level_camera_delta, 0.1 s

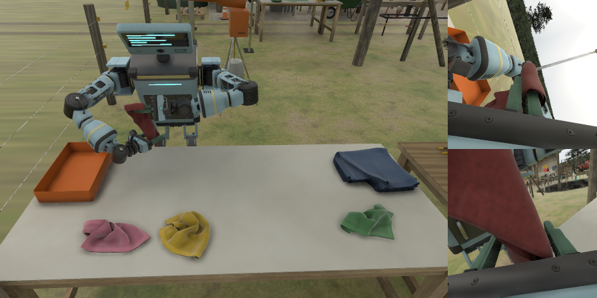R -331 763 1179, 61 0 79, 79 -1 -61, 69. L -379 592 1117, -99 -3 -17, -6 -86 50, 5. Base. Camera 931, 1 58 81, 100 -1 0

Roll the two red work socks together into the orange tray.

R500500500500500500494 L500500500500500500497 B500500500
